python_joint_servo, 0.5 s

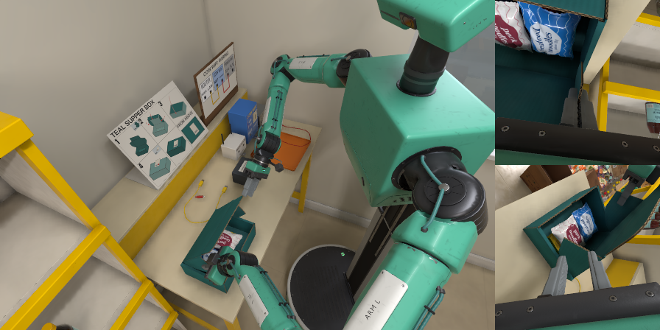R joints 51 58 -93 127 19 -35 140, 456 -127 1077, 46 56 -69, 52 46 72, 30. L joints 58 41 -97 101 15 -39 67, 618 118 1016, 62 -35 -70, 48 88 -1, 2. Torso joints 914. Base. Camera 446 530 1931, 0 -69 -73, -100 7 -6
right.servo_j([0.890, 1.018, -1.619, 2.215, 0.340, -0.612, 2.441])
right.gripper.move(0.030)
left.servo_j([1.015, 0.721, -1.687, 1.765, 0.259, -0.678, 1.169])
left.gripper.move(0.002)
torso.move(0.914)
base.move(0.000, 0.000, 0.000)

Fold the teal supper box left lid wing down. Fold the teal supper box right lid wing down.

right.servo_j([0.833, 1.095, -1.579, 2.114, 0.464, -0.127, 2.472])
left.servo_j([1.018, 0.721, -1.690, 1.761, 0.270, -0.669, 1.164])
left.gripper.move(0.000)
